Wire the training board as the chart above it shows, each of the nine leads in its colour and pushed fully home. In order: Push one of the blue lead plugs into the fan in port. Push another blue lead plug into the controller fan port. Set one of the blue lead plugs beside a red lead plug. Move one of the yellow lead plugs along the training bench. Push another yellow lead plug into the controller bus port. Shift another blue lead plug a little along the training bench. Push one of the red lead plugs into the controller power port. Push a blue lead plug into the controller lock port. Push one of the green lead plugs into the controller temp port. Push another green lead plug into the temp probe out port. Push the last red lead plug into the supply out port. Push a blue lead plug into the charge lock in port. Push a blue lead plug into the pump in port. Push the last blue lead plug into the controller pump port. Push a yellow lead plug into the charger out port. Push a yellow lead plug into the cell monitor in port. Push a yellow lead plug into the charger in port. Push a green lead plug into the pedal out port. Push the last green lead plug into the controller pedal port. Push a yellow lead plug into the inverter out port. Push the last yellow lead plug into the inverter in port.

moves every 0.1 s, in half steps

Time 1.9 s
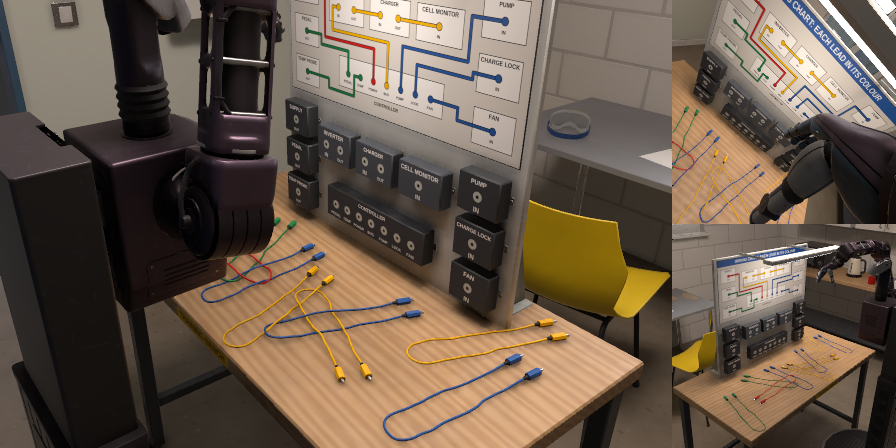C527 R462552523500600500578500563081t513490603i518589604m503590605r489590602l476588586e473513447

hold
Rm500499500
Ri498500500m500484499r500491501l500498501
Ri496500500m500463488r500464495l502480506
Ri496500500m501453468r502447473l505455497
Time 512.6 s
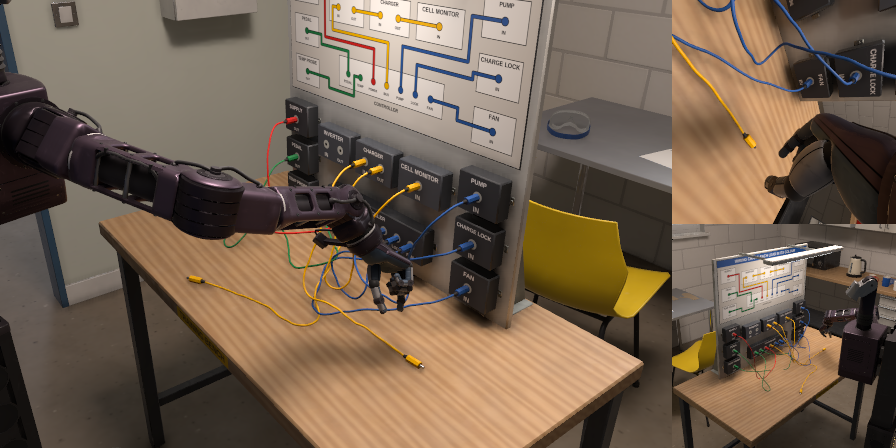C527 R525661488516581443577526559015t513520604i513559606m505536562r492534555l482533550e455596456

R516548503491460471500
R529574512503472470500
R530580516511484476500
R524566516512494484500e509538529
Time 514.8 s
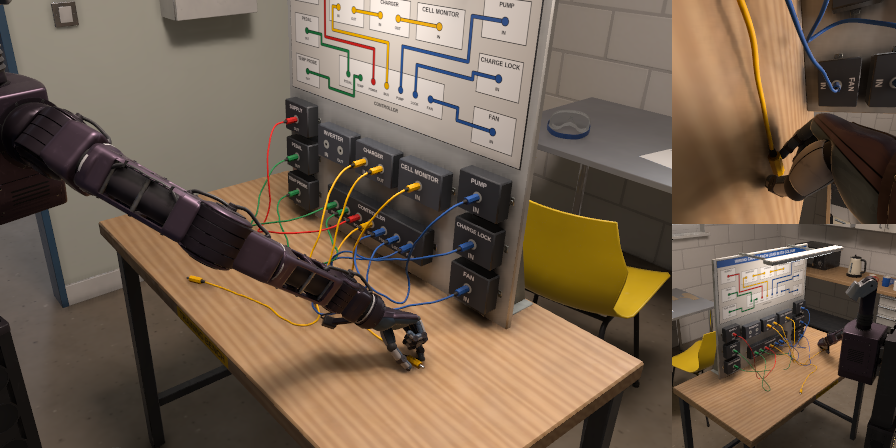C527 R536690488544577454572500569011t513522604i513555606m505536562r492534555l482533550e455613465

Ri501493499
Rt500504500i501493500
Rt500504500i501494500
Rt500504500i501494500
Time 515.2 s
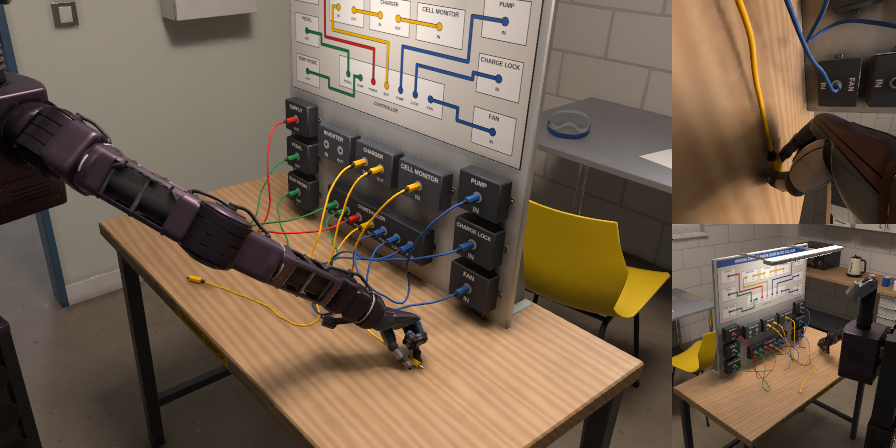C527 R536690488544577454572500569005t513525605i513549606m505536563r492534555l482533550e455613465

Rt500505498i501493497
Rt501514495i502485493m500500498r500500498l500500498
Rt503522491i504478489m500500497
Rt503524490i504479489r500500497l501500498
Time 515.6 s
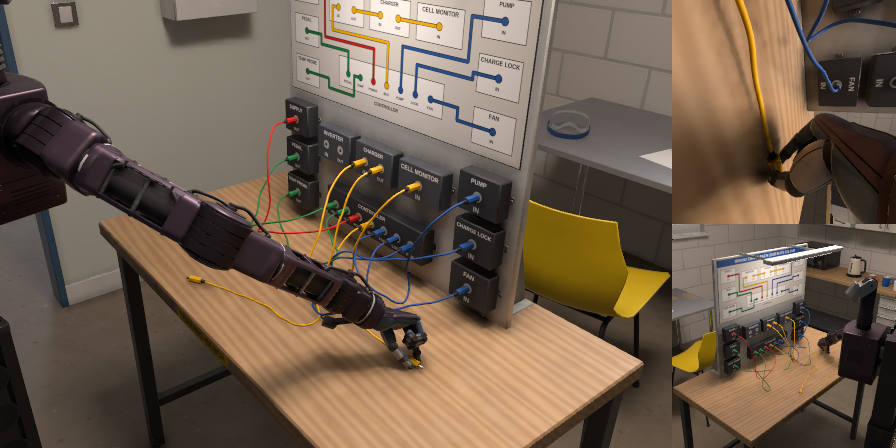C527 R536690487544577454572500569003t513526604i514547605m505537560r492534553l482533548e455613465

Ri504478489m500500497l501501498
Rt503523491r500500498
Rm500500497r500500498l500500498
R498494501r500500498l500500498
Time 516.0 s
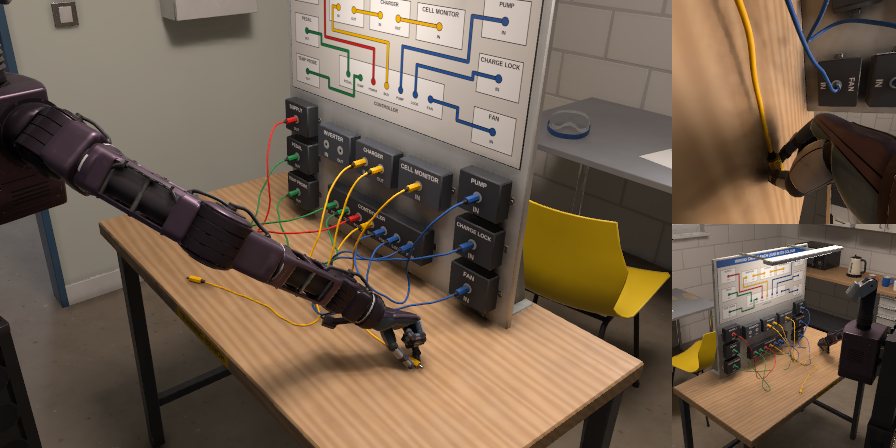C527 R536690488544577454572500569003t512527604i514547605m505537557r492534551l482534546e455613465

R498488501
R498480501m500500497r500500498l500500498
R496468501
R496454499498500501500
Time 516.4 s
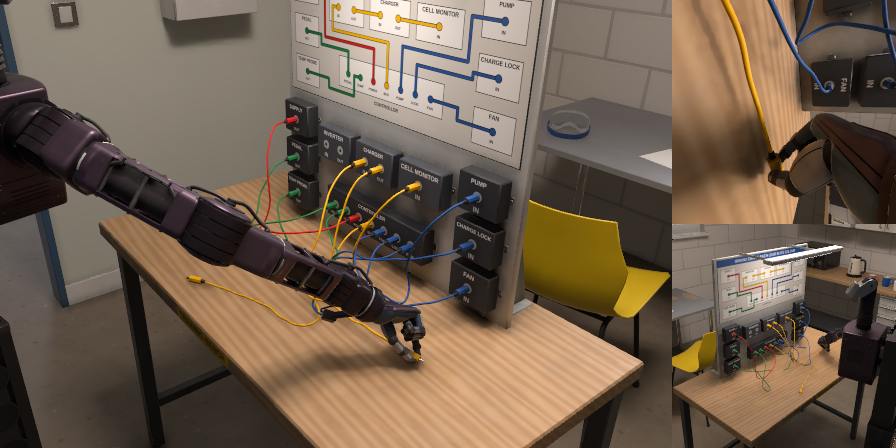C527 R535685488544577453572500569003t512527604i515547605m505537554r492534549l482534544e455611463

R492434496495500506500t504523491m500501498r499501499l500501499
R487412492491500511500
R478398490486498515500
R466394492483494518500
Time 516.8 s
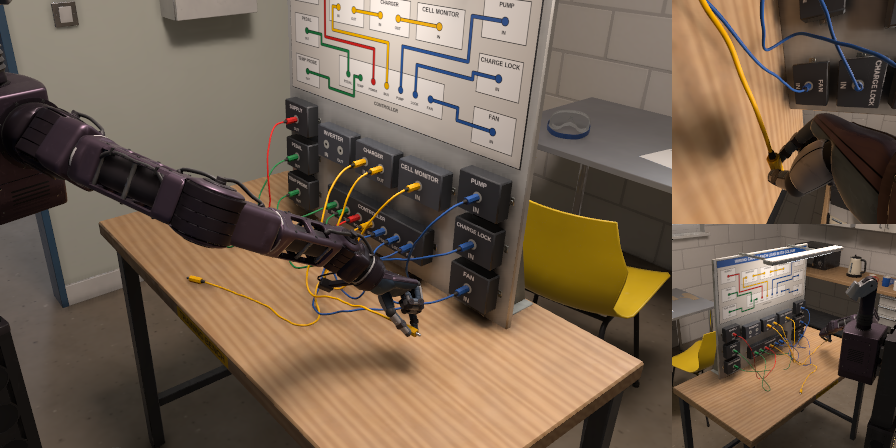C527 R533668486539576448571510569003t513527604i515547605m505538553r491535548l482535543e454600456

R450404507484486515500r500501499
R434424529487472512500
R419444550490460509500
R413462563494452506500
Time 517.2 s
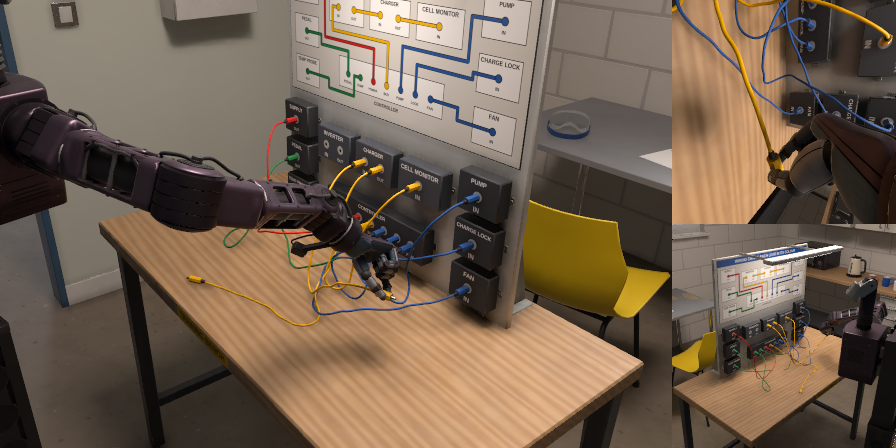C527 R519654492544575450555521581003t513527604i515547605m505538553r491536547l482535543e450589448

R410470568495448504500
R411474570495448504500
R411474570495448504500
R409476570494448502500
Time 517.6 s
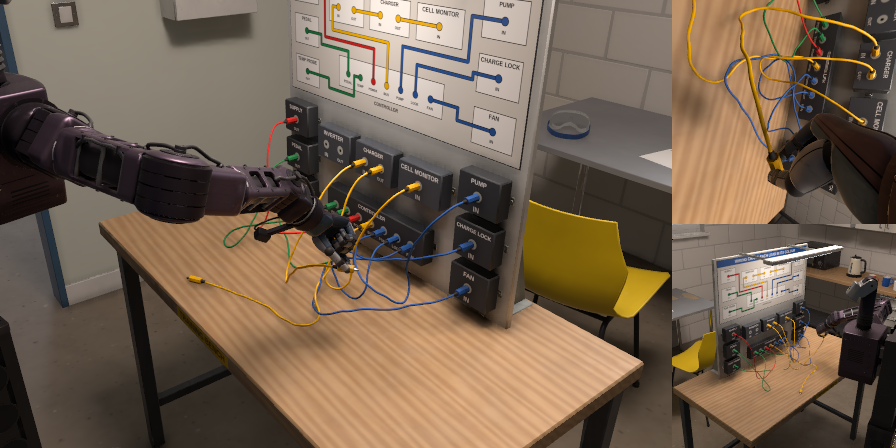C527 R503649505558574466523525594003t513527604i515547605m505538553r491536547l482535543e446584444

R411474570496448501500
R411474570496448501500
R416474574496450501500
R425472582496452501500
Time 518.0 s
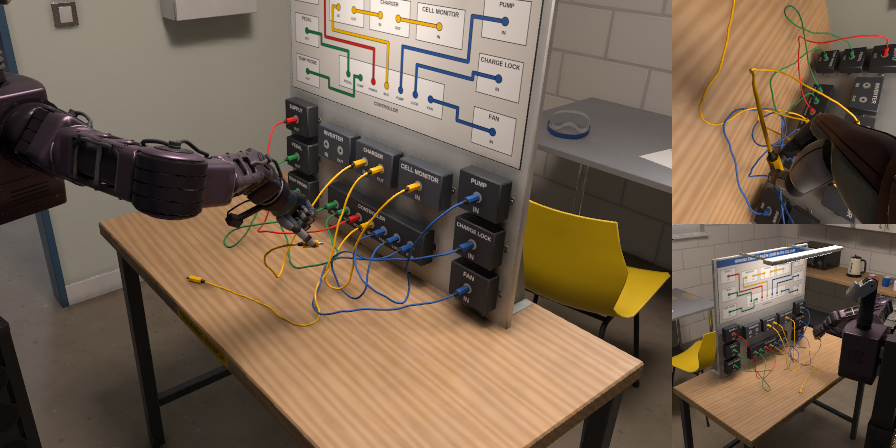C527 R486643520566573485491528595003t513527604i515547605m505538553r491536547l482535543e446582443

R441470592498458501500
R458468601498466501500t505523490
R473468607500472500500
R481468607500476500500e547548576
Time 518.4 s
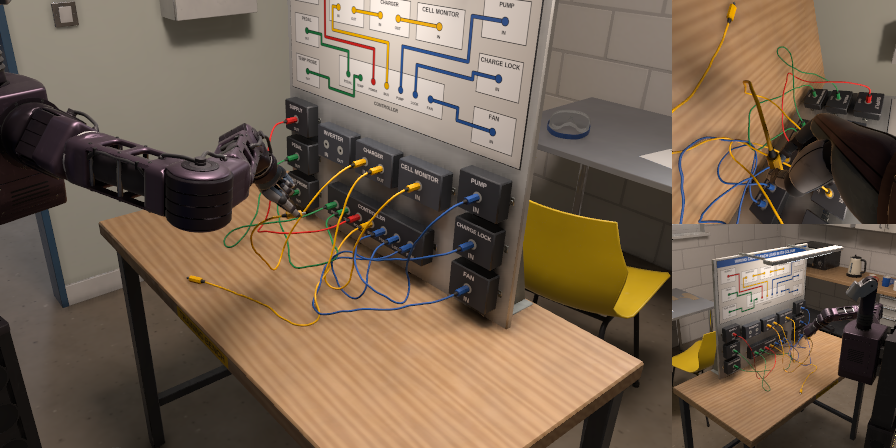C527 R479637539568573500469529590003t514527604i514547605m505538553r491536547l482535543e453591452

R483468608500478500500
R483466608500478500500
R481466608502478499500
R483466606502478499500
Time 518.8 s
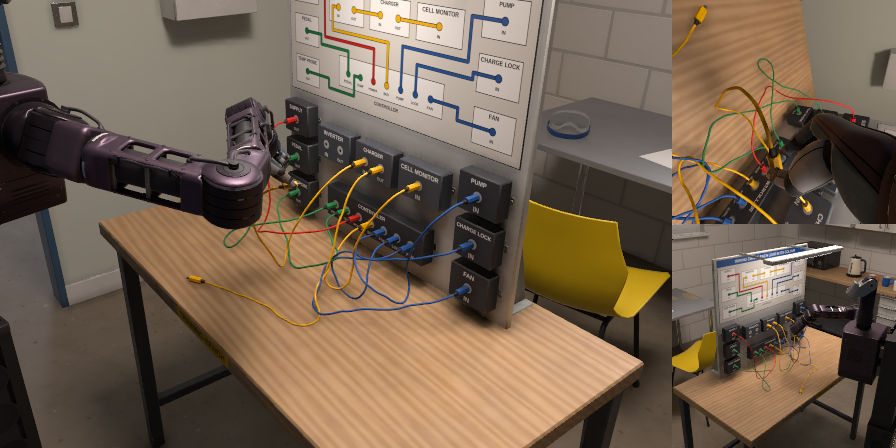C527 R475631561567573510456529585003t515527604i514548605m505538553r491536547l482535543e461599471

R485468605502478499500t502522491
R488470609500478500500
R504478606502482499500
R525494599503486501500
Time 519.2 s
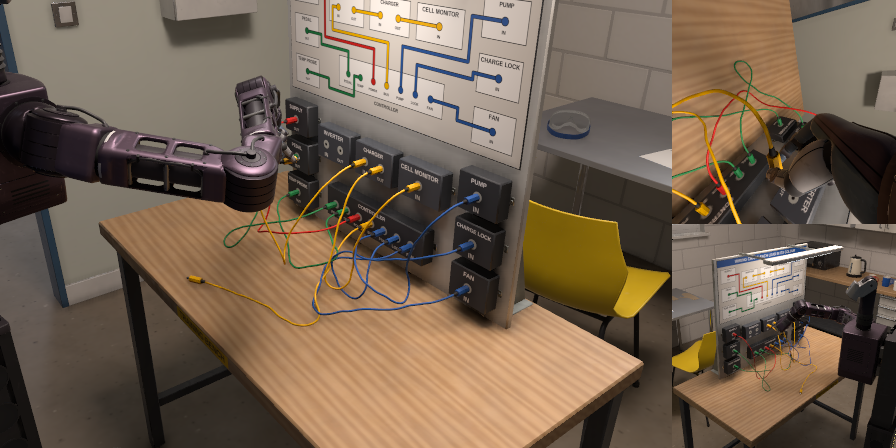C527 R474626580565574518445529579003t515527604i514547605m505538553r491536547l482535543e464601491

R550510587504490501500
R569522575505496503500
R571526560
R562520546504500501500
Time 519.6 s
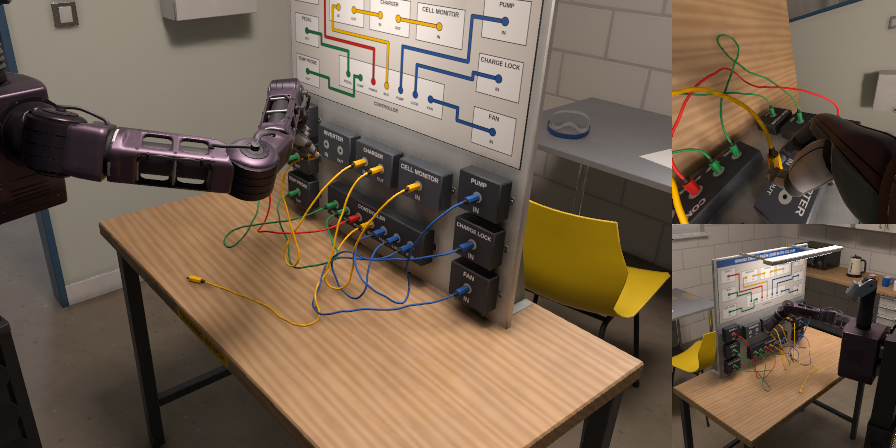C527 R488630597562575522441526577003t515527604i514547605m505538553r491536547l482535543e463603506

R541510529
R521502512
hold
hold
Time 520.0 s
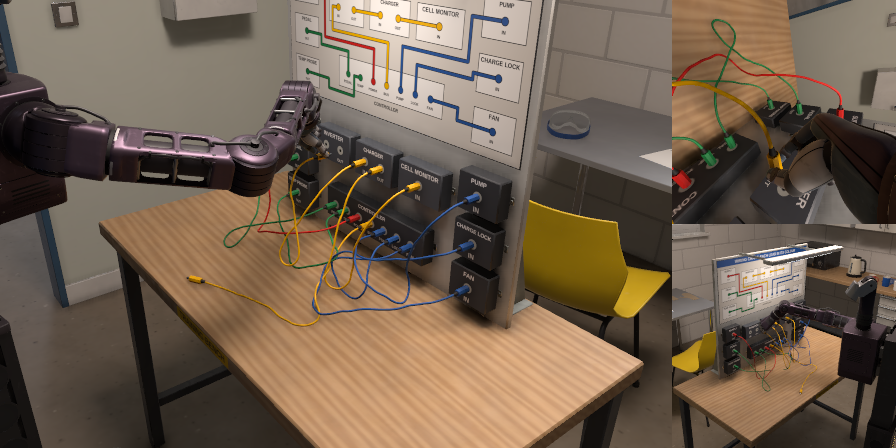C527 R492631600562574524441525577003t515527604i514547605m505538553r491536547l482535543e462603511

Rt501522491
hold
hold
hold
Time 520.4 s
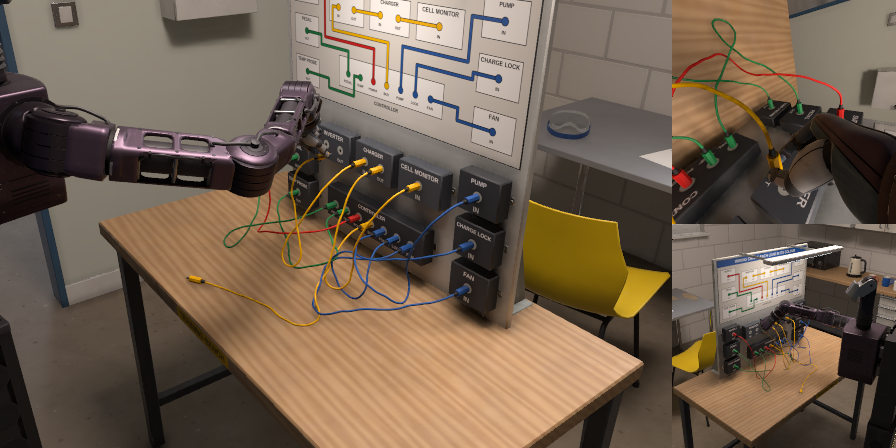C527 R492631600563574524441525577003t514527604i514548605m505538553r491536547l482535543e462604511

hold
hold
hold
hold
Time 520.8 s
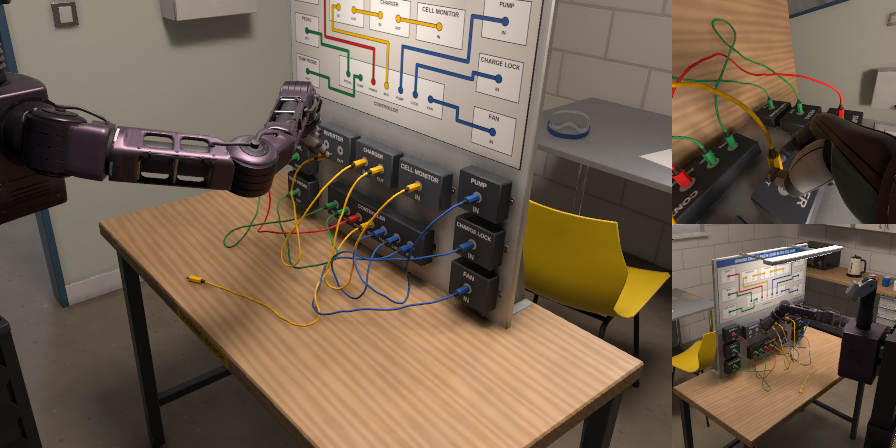C527 R492631600563574524441525577003t514527604i514548605m505538553r491536547l482535543e462604511

hold
hold
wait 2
R513496515498496501500
R528494529498492501500
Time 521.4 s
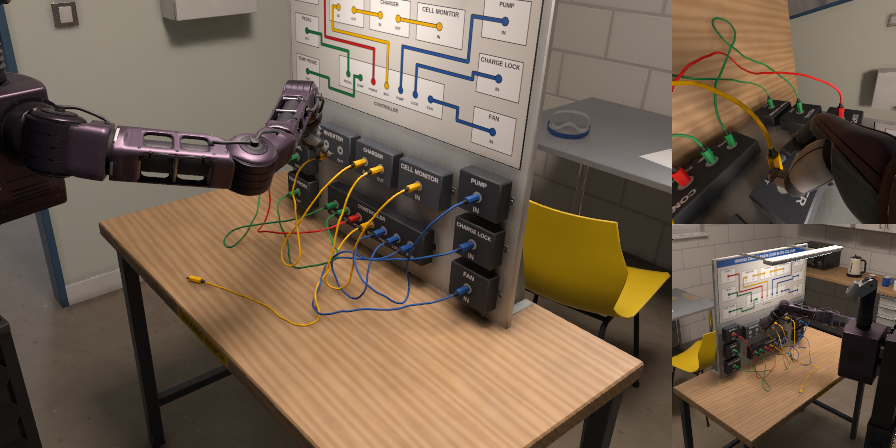C527 R494631601562575524440525576003t514527604i514548605m505538553r491536547l482535543e462603512

R525494528498494501500
R514496517
R506498506
R506498505
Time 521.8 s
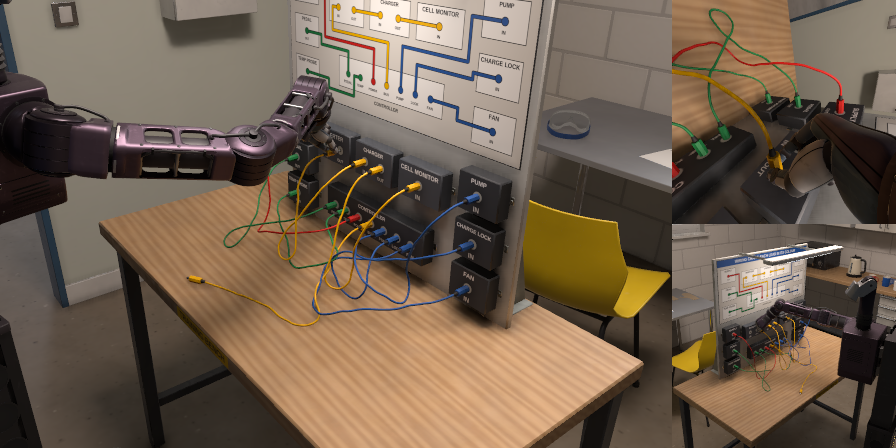C527 R497631605561575525438525575003t514527604i514548605m505538553r491536547l482535543e460602518

R506498505
hold
R505498503
R507498502
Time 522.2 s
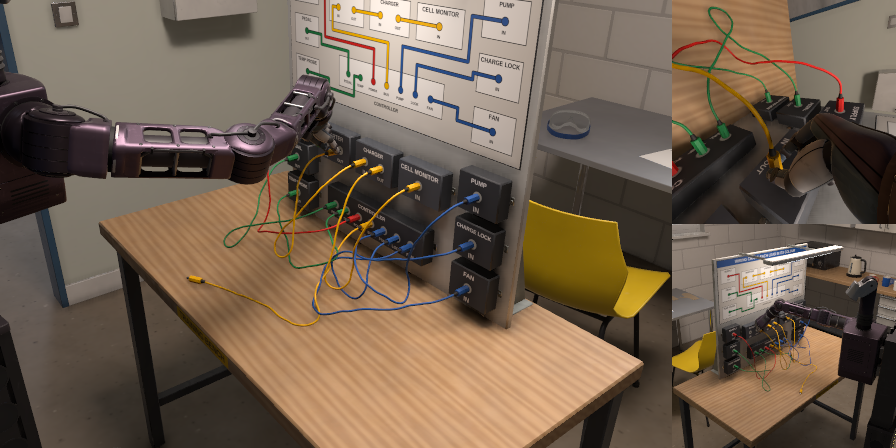C527 R498631605561575525438525575003t515527604i515548605m505538553r491536547l482535543e460601520

Rt500522491
R505498503
hold
hold
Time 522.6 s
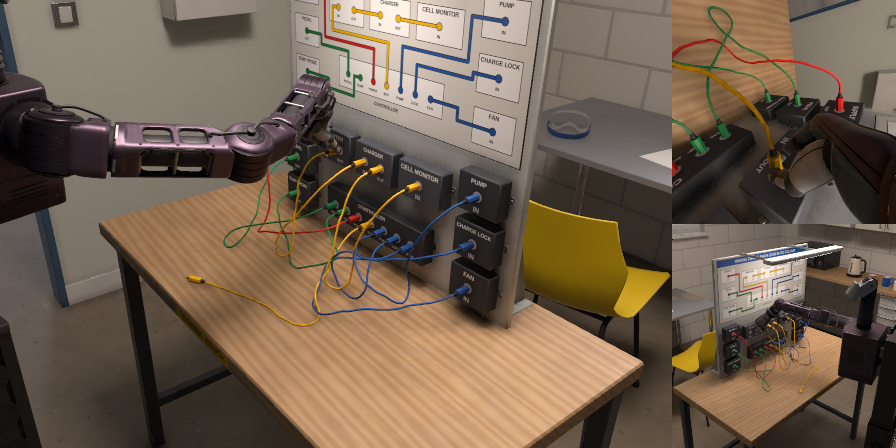C527 R498630605561575525438525574003t514527604i515548605m505538553r491536547l482535543e460601520

hold
hold
hold
hold
hold
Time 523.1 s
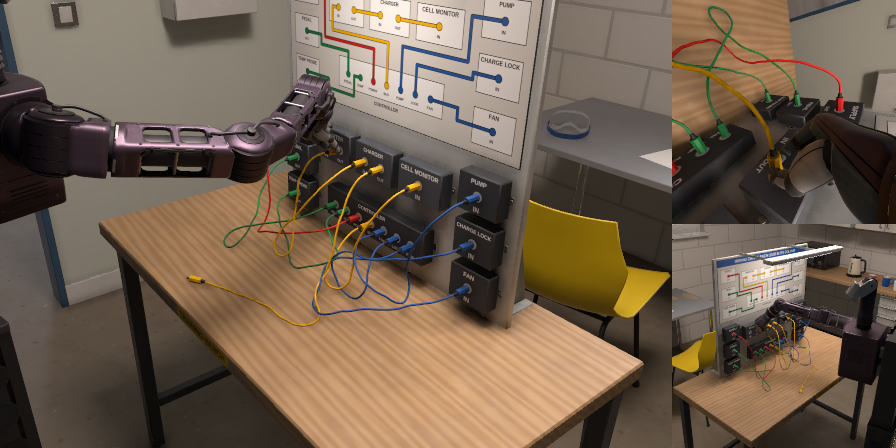C527 R498630605561575525438525574003t514527604i515548605m505538553r491536547l482535543e460601520

R507500502
R510500505t501524490i504474486
R513500507t501525489i504473485
R514500506
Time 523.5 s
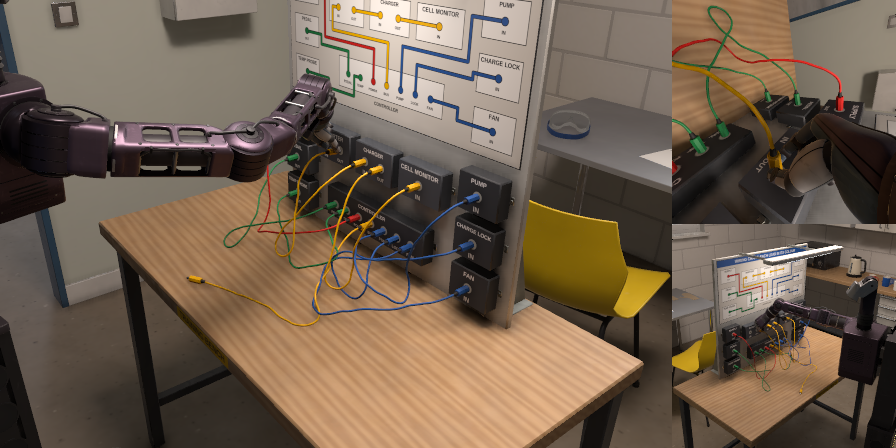C527 R498630605561575525438525574003t515527604i514547605m505538553r491536547l482535543e459601521

hold
hold
hold
R505500503t499513496i502485494
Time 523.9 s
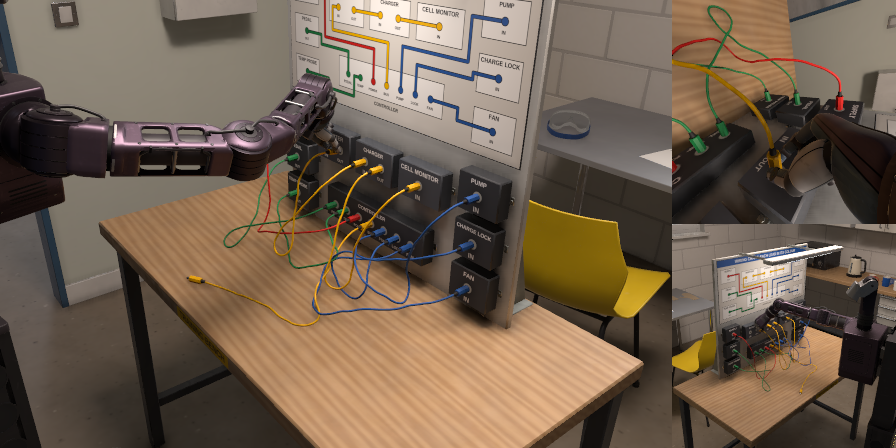C527 R499630606561575525438525574002t516528604i514548605m505538553r491536547l482535543e459601522

R498500501t499500500i500499500
R499506498500502500500t500498500i500502500
R496510495500504500500t500496500i499504500
R478508484500506500500t499494500i499507499m500499502r500500501l500500501
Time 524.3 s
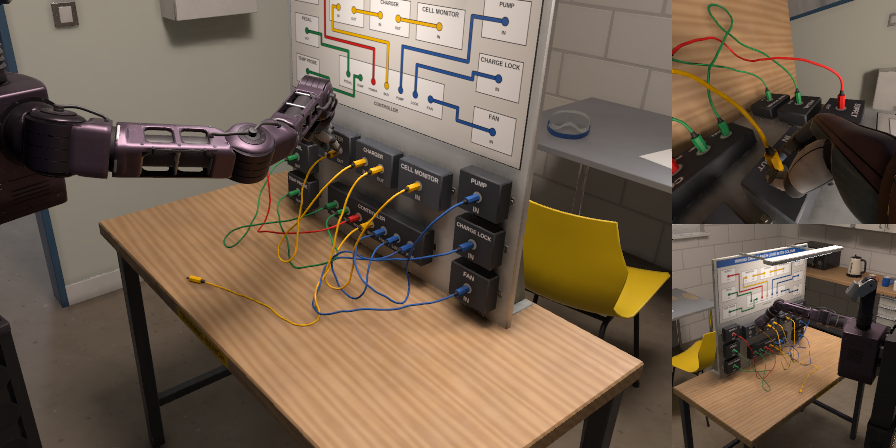C527 R499631605561575524439525575007t516525604i515551606m505538553r491536547l482535543e460601520

R459502471499506498500t498495500i498507499m500499506r500498503l500499503
R464498473t498499500i499504499m500498506r500499505
R481498487500502500500i499501500m500500505r500499503l500499504
Rt499501500m500500504e503494495
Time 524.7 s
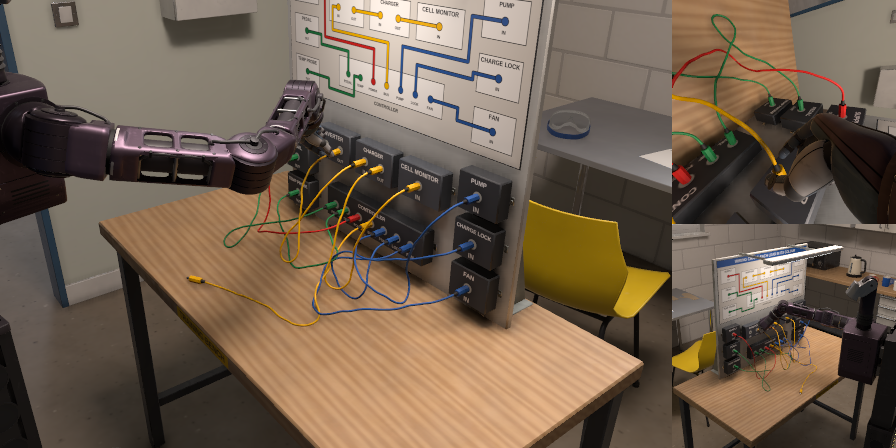C527 R494631601563575522442526577012t514522604i513557605m505536559r492534551l482534546e461603513

Rm500501503r500500502l500500502
Rm500500502
Rl501500501
Rm500500501r500500502
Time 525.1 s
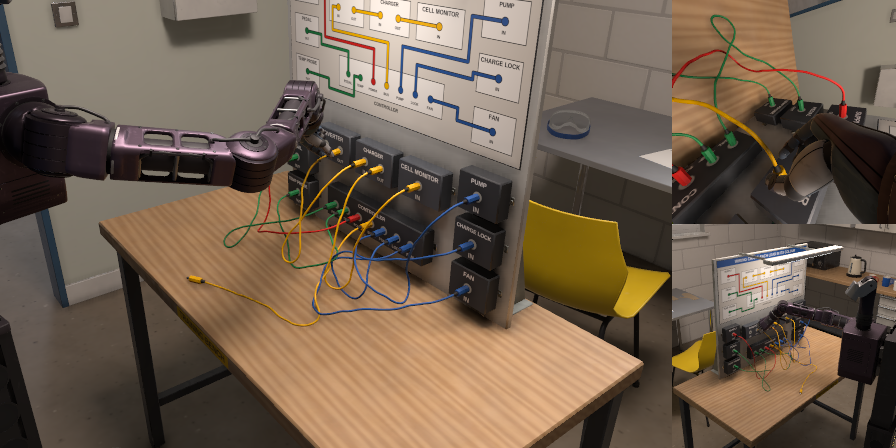C527 R494632601562575522442526577012t513522604i513557605m505536562r492534553l482534548e461603513

Rl500500501
hold
R496496499r500500501
hold
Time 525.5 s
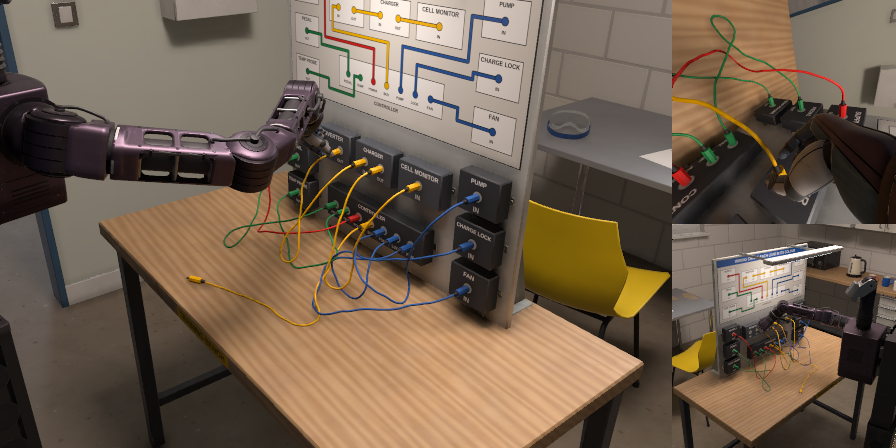C527 R493632601562575522442526577012t513522604i513557605m506536562r492534555l482534549e461602513

hold
hold
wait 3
R500500500
hold
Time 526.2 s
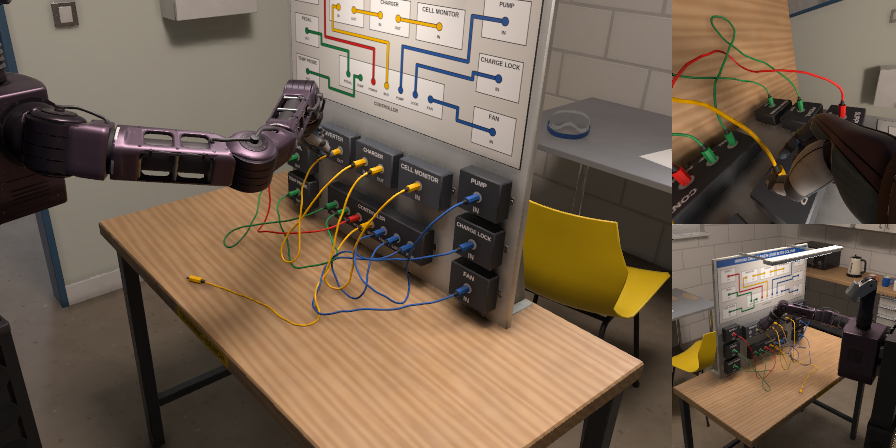C527 R494632601562575522442526577012t513522604i513557605m506536562r492534555l482534549e462602513

R500500500
R498498501
hold
hold
Rt499504500i500496500l501499501
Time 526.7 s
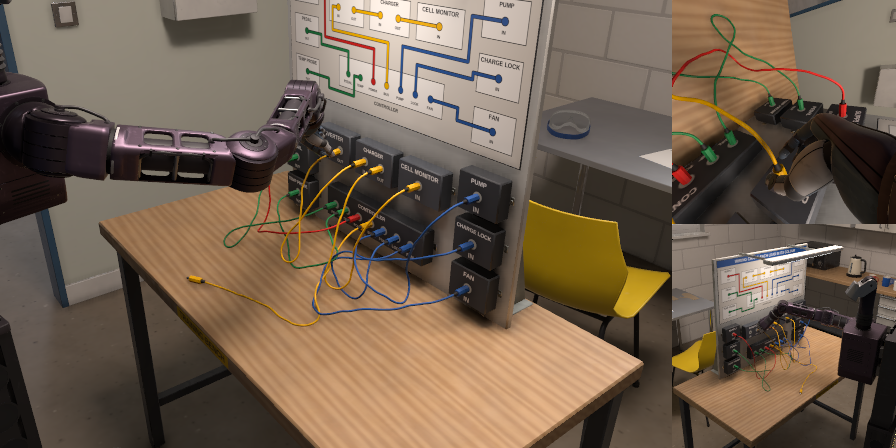C527 R494632601562575522442526577012t513522604i513557605m506536562r492534555l482533549e461602513

hold
Ri500495500
Rt500503500i500495500
Ri500495500
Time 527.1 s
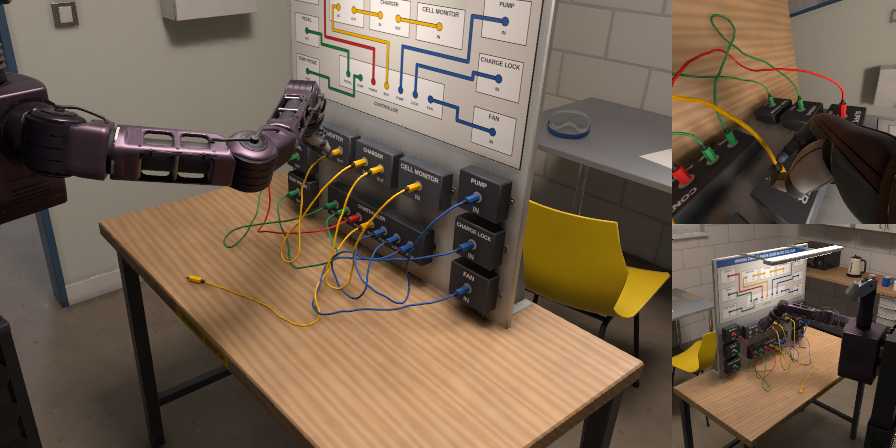C527 R494632601562575522442526577005t512526604i513551605m506536562r492534555l482533550e461602513

Rt500503500i500495500
Rt500503500i500499500
Ri501496499
Rt501507498i502491497m500500498r500500498l500500498
Rt501508497i502489496m500500497
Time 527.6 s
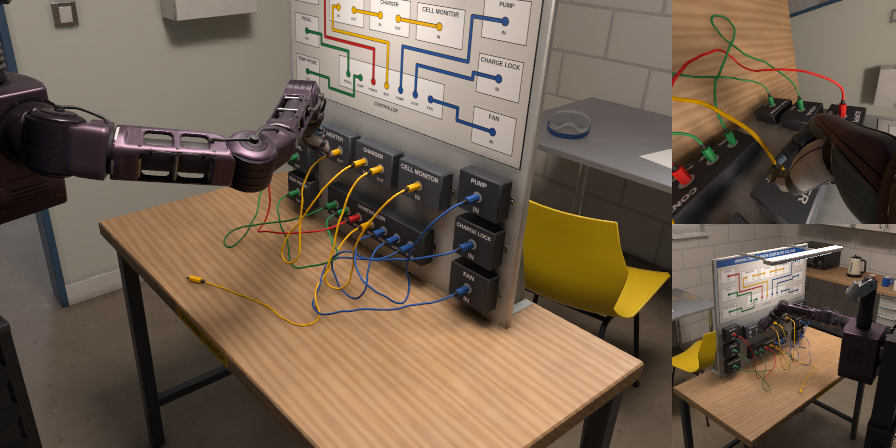C527 R494632601562575522442526577000t513529604i514546605m506536561r492534554l482533549e461602513

Rt501510497i502489496r500500497l501500498
Rm500500497l501500498
R501496502t500506498i500494498r500500498
R504494505m500500497r500500498l500500498
R507492508t500507498i500493498r500500498l500500498
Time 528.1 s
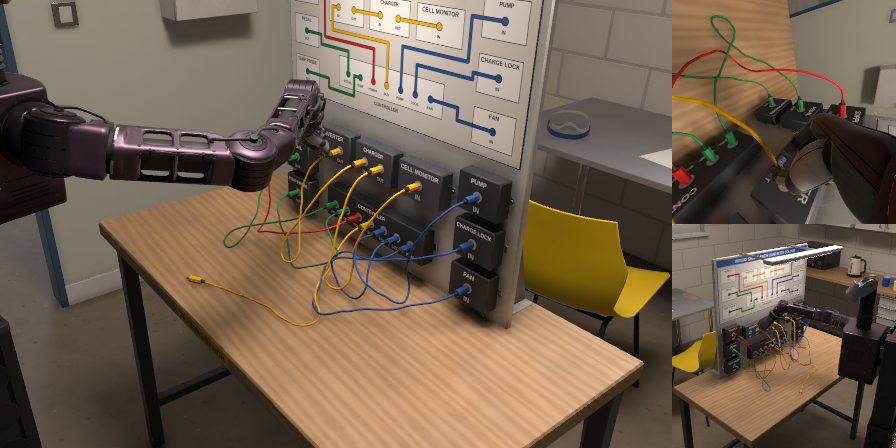C527 R494631601562575522441526577000t513529604i514545605m506536557r492534552l483533547e461602514

R511494509t500509498i501492497m500500497r500500498
R518498509t501511497i502490496r500500498l500500498
R522502510t501513496i502488495m500500498r500501498l500501498
R522502510t501515495i502486494m500501498
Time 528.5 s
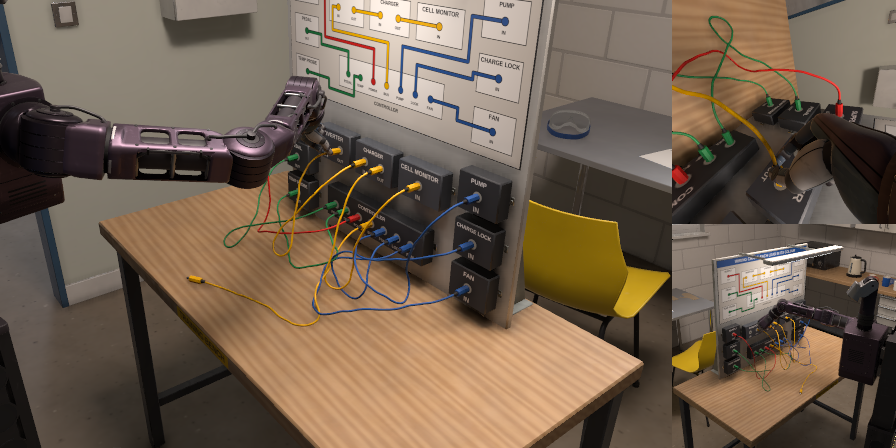C527 R494630602562576522441525577000t514530604i515544605m506537554r492534549l482533544e461602515

Rt501517494i502485493r500501499
Ri502484493r500501499l500501499
hold
hold
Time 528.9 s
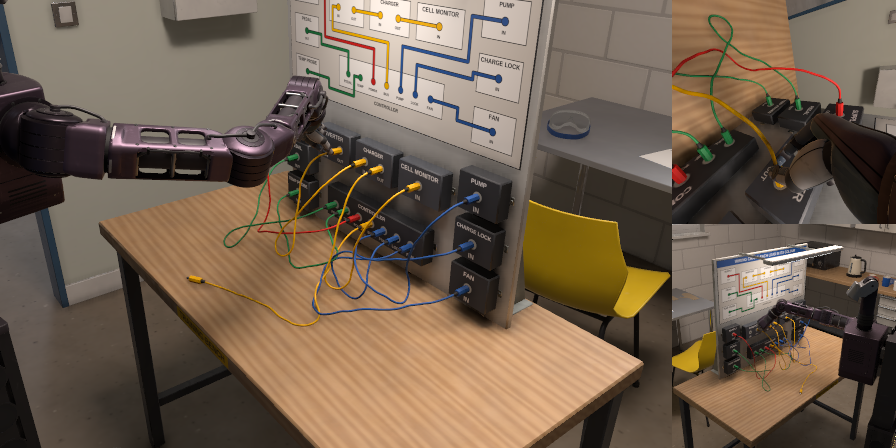C527 R494630602561576522441526576000t514531604i515544605m506538553r492535548l482534543e461602516

hold
Rt500517493i502483492r499501499l500501500
hold
hold
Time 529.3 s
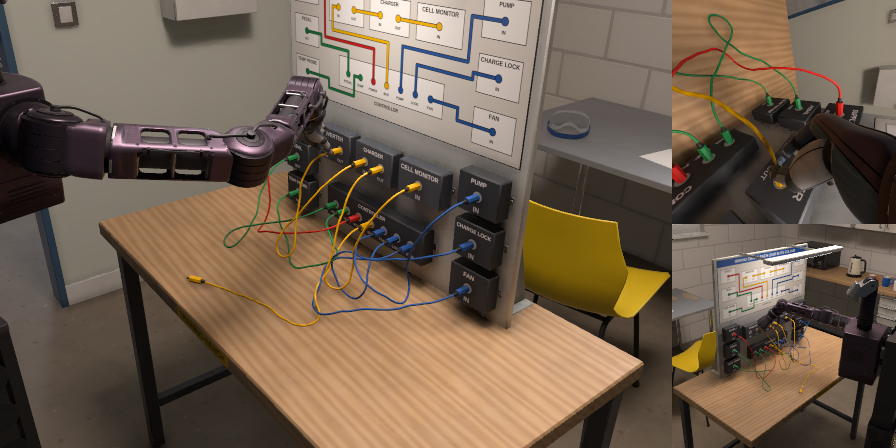C527 R495630602562575522441525577000t514531604i515545605m506538553r491536547l482535543e461602516

hold
hold
R509500503t500515494i502484493
R503500501t499507497i500494497m500499503r500499502l501499502
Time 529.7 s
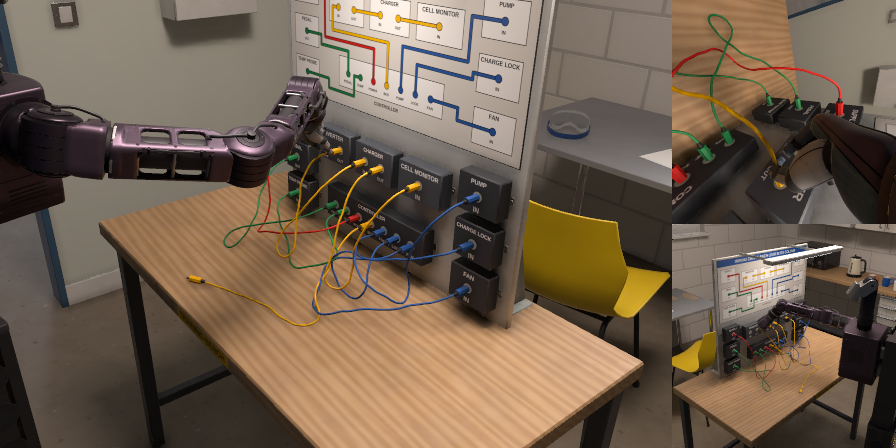C527 R494630602562575522441525577000t514531604i514545605m506537553r491536547l482535543e461602516

R499498503t499495500i499507500m500500505r500498505l501497504
R496496499t499490500i499514500m500500508l501498506
R480492489t499489501i498515501m500500506r500499503
R463490476i498512500r500500502l500500503
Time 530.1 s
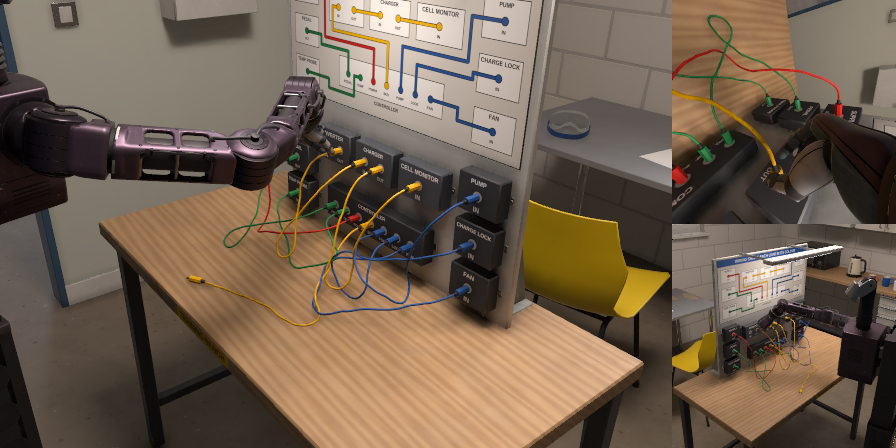C527 R493630601562575522442526577014t513521604i513558605m506537561r491534552l482533549e462602514

R446486460t500497500i499503500r500500502
R433484452i500499500m500500501
R427484447r500500502
R426484445
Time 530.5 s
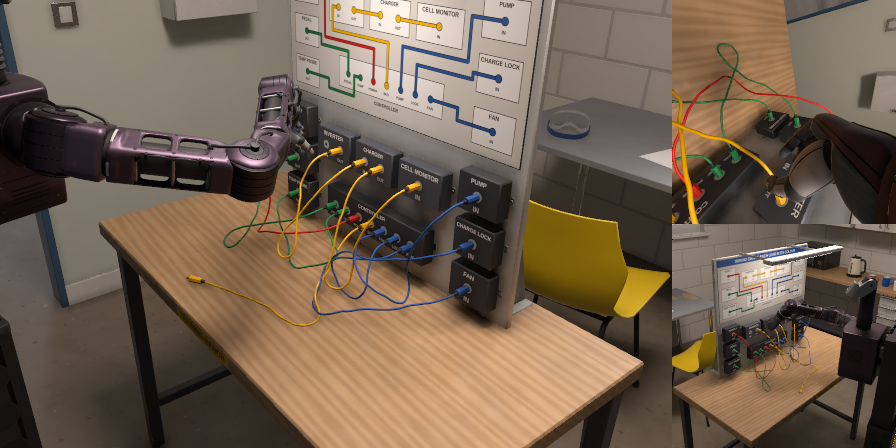C527 R480627592563575522442526577015t513520604i512559605m506537562r491534555l482533550e463602503

R435486451
R444488461
R466494477
R484498490
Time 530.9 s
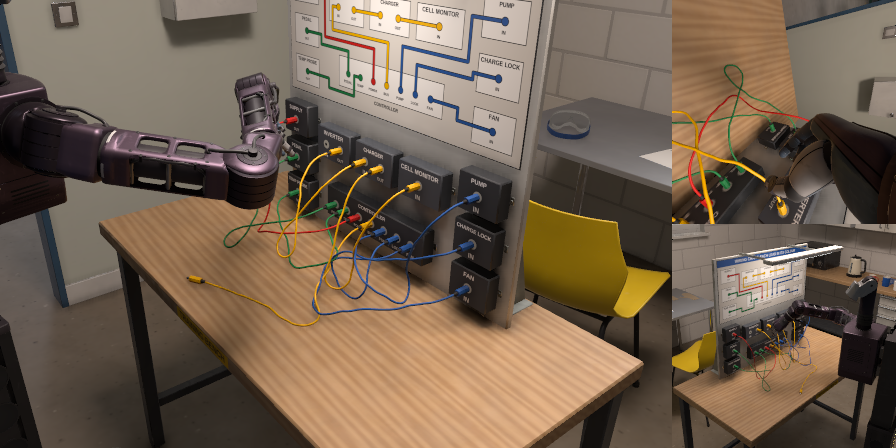C527 R472625585563575522442526577015t513520604i513559605m506537562r491534555l482533550e464602496

hold
hold
hold
B500503499
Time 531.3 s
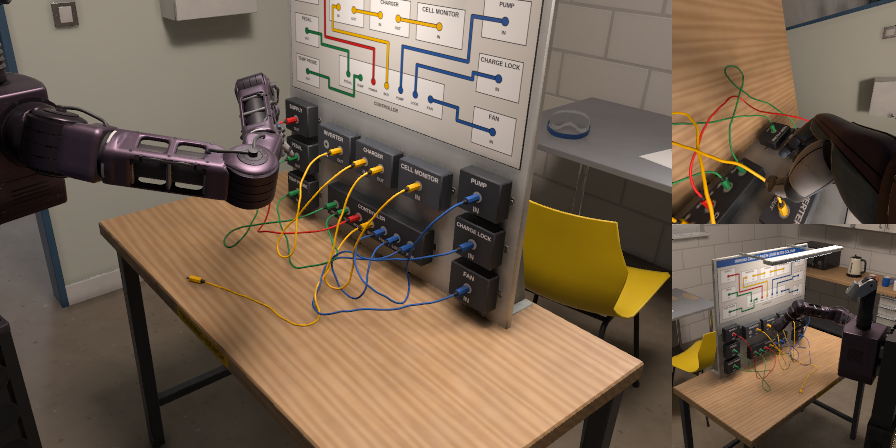C527 R472625585562575522442526577015t513520604i513559605m506537562r491534555l482533550e464602495

B501510496
B503521492
B504533488
B505543484
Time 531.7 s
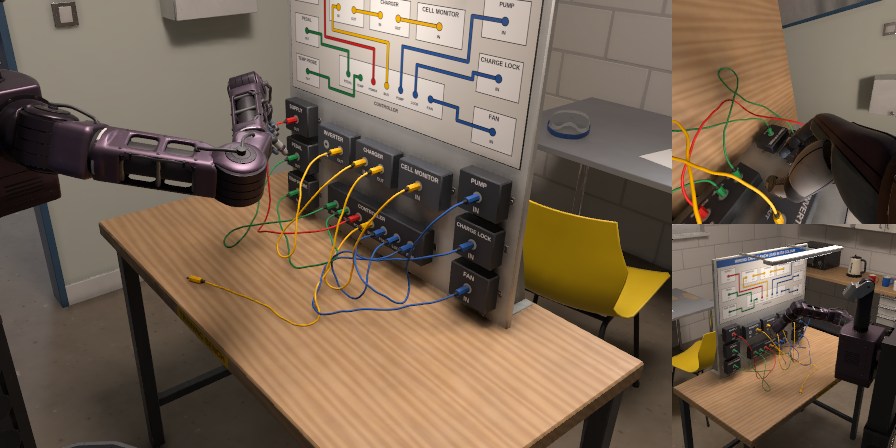C527 R467625589563575521444525579015t513520604i513559605m506537562r491534555l482533550e458602499

B506551481
B507558479
B508563477
B508565476
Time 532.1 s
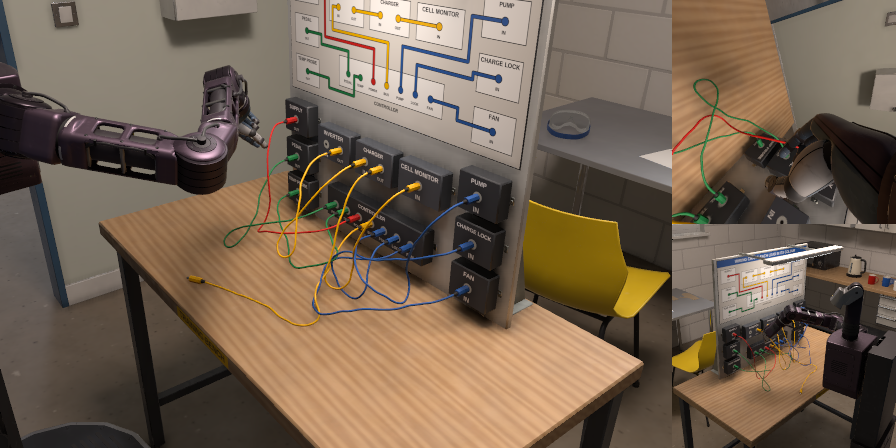C527 R454625600564575516449526582015t513520604i513559605m506537562r491534555l482533550e441602510

B508567475
B508565476
B508561477
B507556479
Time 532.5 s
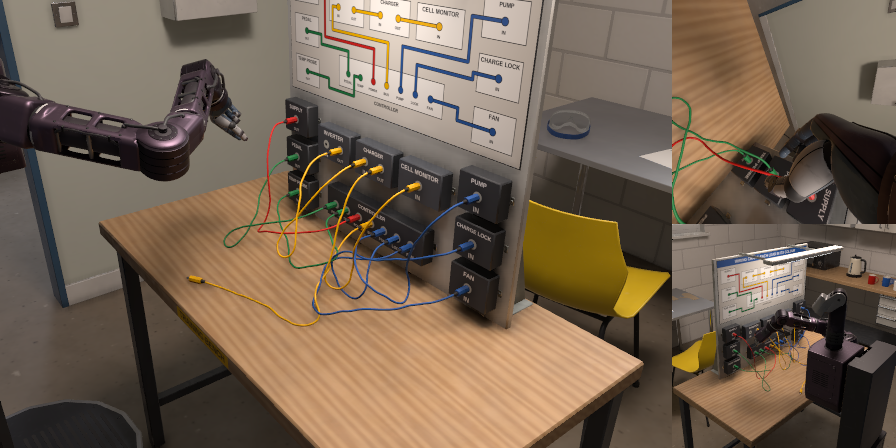C527 R442625613565575512455526586015t513520604i513559605m506537562r491534555l482533550e422602524

B506548482
B505540485
B504530489
B502520493
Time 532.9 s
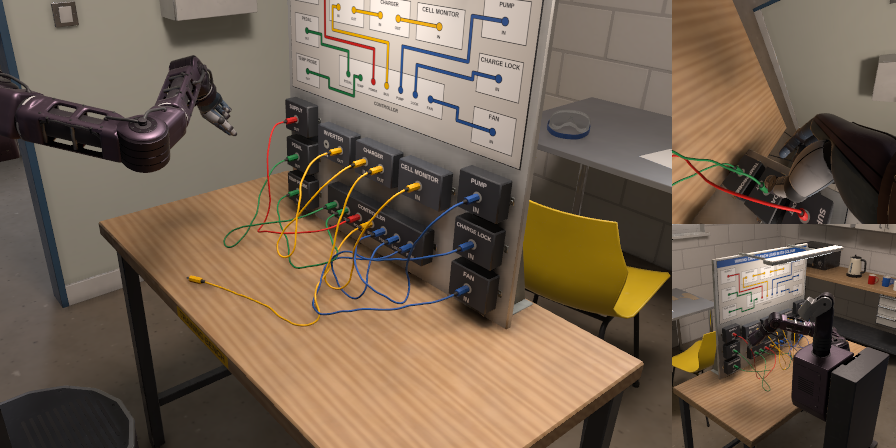C527 R436625621566575509459526587015t513520604i513559605m506537562r491534555l482533550e411602534

hold
hold
hold
hold
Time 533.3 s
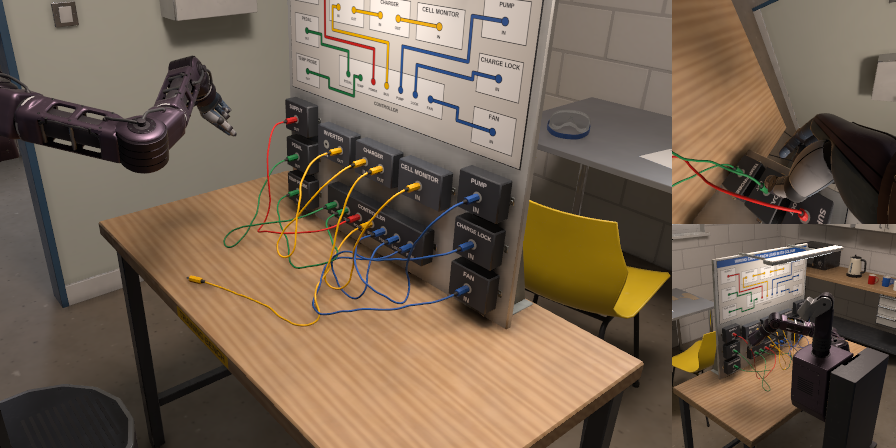C527 R436625620565575509459525587015t513520604i513559605m506537562r491534555l482533550e410602535

hold
hold
hold
hold
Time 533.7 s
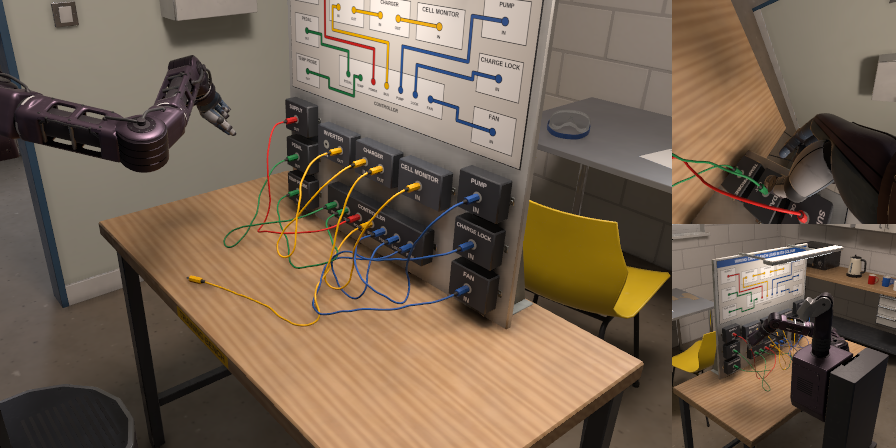C527 R436625621566575509459526587015t513520604i513559605m506537562r491534555l482533550e410602535

R498510482495510510500
R496524461492520521500e497488478
R498536440487532533500e496480466
R499542429487538540500e494476460
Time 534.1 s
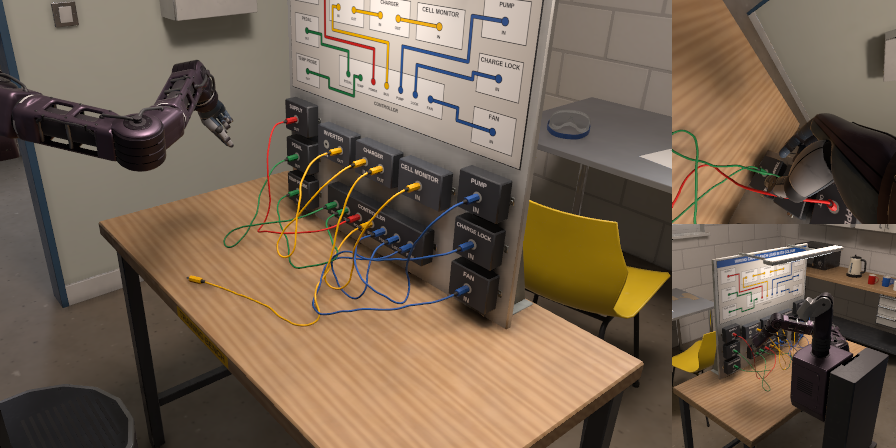C527 R435631612553585495468525591015t513520604i513559605m506537562r491534555l482533550e409600532

R501546422486540544500e491482459
R500550420489540545500
R500550420491542547500
R500552418493542546500
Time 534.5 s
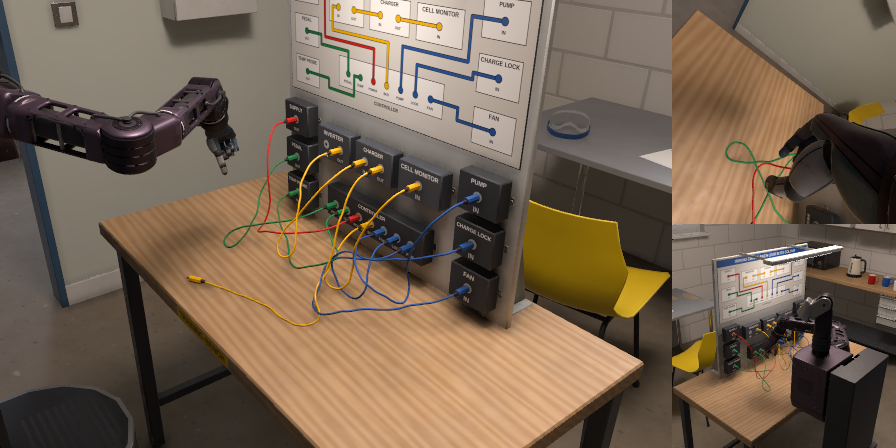C527 R435641596520595478487525596015t513520604i513559605m506537562r491534555l482533550e407599523

R502550418495542545500
R502550418498540547500
R502550418500540546500
R502550418502540546500
